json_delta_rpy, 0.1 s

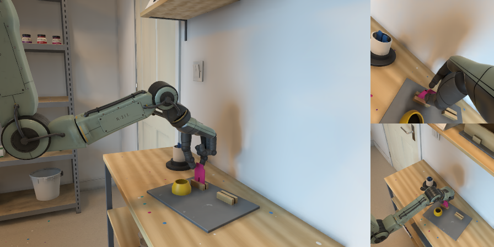R 596 -91 909, 7 0 -100, 100 -3 7, 7, tips 19 37 148, 21 74 150, 8 52 89, -13 49 79. Camera 68 -763 1201, 57 80 -19, 82 -58 1

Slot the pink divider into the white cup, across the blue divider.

{"arm": {"grip": 0.02, "thumb": {"thumb_x": 0.1, "thumb_y": 1.0, "thumb_z": 0.0}, "index": {"index_x": 0.2, "index_y": -1.7, "index_z": 0.0}}}
